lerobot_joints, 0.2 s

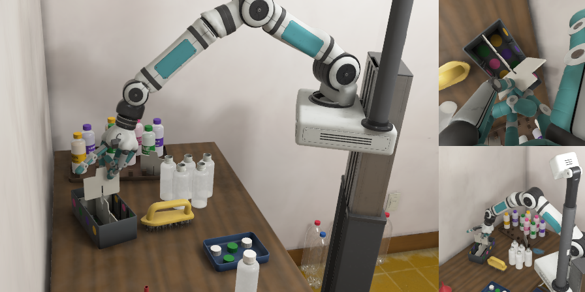R joints -27 52 80 12 30 65, 686 344 167, 24 24 -94, 67 -74 -2, 1, tips 0 -4 145, 112 -36 129, 6 9 145, -6 9 145, 20 7 93. Torso joints 889. Base. Camera 226 1565 854, 11 -90 -41, -99 -15 6
{"j1.pos": -26.6, "j2.pos": 51.9, "j3.pos": 79.5, "j4.pos": 12.2, "j5.pos": 30.2, "j6.pos": 64.9, "grip.pos": 1, "thumb_x.pos": 0.0, "thumb_y.pos": -4.5, "thumb_z.pos": 145.3, "index_x.pos": 111.9, "index_y.pos": -36.4, "index_z.pos": 129.0, "middle_x.pos": 5.9, "middle_y.pos": 8.6, "middle_z.pos": 144.9, "ring_x.pos": -6.0, "ring_y.pos": 8.8, "ring_z.pos": 144.7, "little_x.pos": 20.0, "little_y.pos": 6.6, "little_z.pos": 93.2, "t1.pos": 889.3, "forward.pos": 0.0, "left.pos": 0.0, "turn_left.pos": 0.0}

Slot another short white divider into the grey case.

{"j1.pos": -26.4, "j2.pos": 53.8, "j3.pos": 79.3, "j4.pos": 13.7, "j5.pos": 28.6, "j6.pos": 63.5, "grip.pos": 0, "thumb_x.pos": 0.0, "thumb_y.pos": 12.5, "thumb_z.pos": 132.6, "index_x.pos": 111.7, "index_y.pos": -36.2, "index_z.pos": 128.8, "middle_x.pos": -3.0, "middle_y.pos": -3.8, "middle_z.pos": 135.3, "ring_x.pos": 2.8, "ring_y.pos": -3.2, "ring_z.pos": 135.2, "little_x.pos": 20.1, "little_y.pos": 6.6, "little_z.pos": 93.0, "t1.pos": 889.4, "forward.pos": 0.0, "left.pos": 0.0, "turn_left.pos": 0.0}
